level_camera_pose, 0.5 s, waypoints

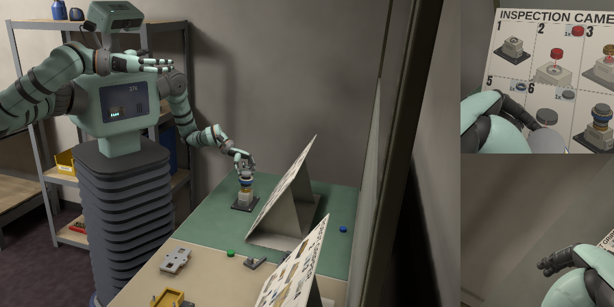R -182 128 941, 69 -5 72, 71 22 -67, 81, tips 13 -10 103, 18 89 104, 3 90 105. L 65 603 1274, 17 69 -70, -97 -2 -25, 23, tips 13 -13 105, 12 -61 105, 5 -37 55. Base. Camera 1589, 0 38 92, 100 0 0
R454532485569495572571522433081t500500500i500500500m500500500 L516651568517569430403498475023t500500500i500500500m500500500 B500500500

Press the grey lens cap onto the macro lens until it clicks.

R454532485570496572571523433081 L516652568513579440403497475008t501494499i501506499
